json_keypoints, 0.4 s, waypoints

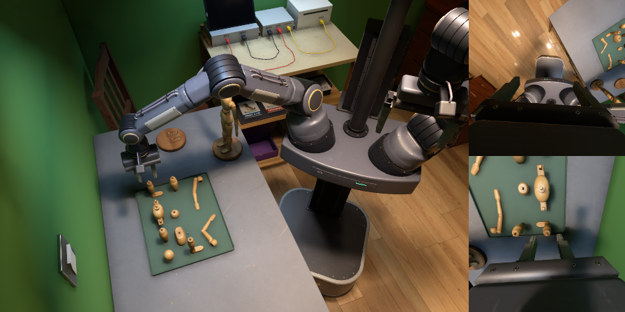R 407 -613 124, 0 0 -100, 65 -76 0, 40. L 371 71 547, 0 0 -100, 0 -100 0, 110. Base. Camera 971 -83 1088, -60 -23 -77, -35 94 -1
{"right": {"points": [407.3, -613.4, 244.0, 387.5, -590.2, 124.1, 426.8, -635.5, 123.8]}, "left": {"points": [370.9, 71.0, 667.2, 370.7, 6.1, 547.1, 370.7, 136.1, 547.3]}, "base": [0.0, 0.0, 0.000]}

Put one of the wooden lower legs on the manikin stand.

{"right": {"points": [407.8, -612.0, 185.1, 388.6, -589.3, 65.0, 427.1, -635.3, 65.2]}, "left": {"points": [370.8, 71.0, 667.2, 370.7, 6.0, 547.2, 370.7, 136.0, 547.2]}, "base": [-0.2, 0.0, 0.000]}
